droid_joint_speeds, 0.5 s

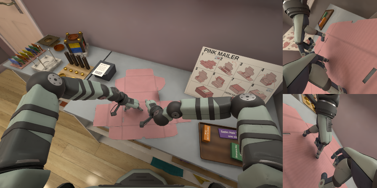R joints 77 29 69 108 27 57 -54, 485 -39 47, 17 5 -98, 95 25 18, 31, tips 13 9 91, 13 69 91, 5 37 62, -9 34 55. L joints 93 15 34 79 -2 -17 -102, 506 47 10, 11 2 -99, -3 100 2, 61, tips 13 10 102, 13 -90 103, 5 -36 62, -8 -34 55. Torso joints 768. Base. Head 0 54. Camera 122 0 712, 58 0 -81, 0 -100 0

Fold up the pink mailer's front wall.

[0.01, 0.09, 0.17, 0.35, 0.45, 0.16, 0.29, 0.62, 0.000, 0.000, 0.000, 0.000, 0.000, 0.000, 0.000, 0.000, 0.000, 0.000, 0.000, 0.000, 0.00, 0.00, 0.00, 0.00, 0.00, 0.00, 0.00, 0.43, 0.000, 0.000, 0.000, 0.000, 0.000, 0.000, 0.000, 0.000, 0.000, 0.000, 0.000, 0.000, 0.000, 0.000, 0.000, 0.000, 0.00, 0.00]
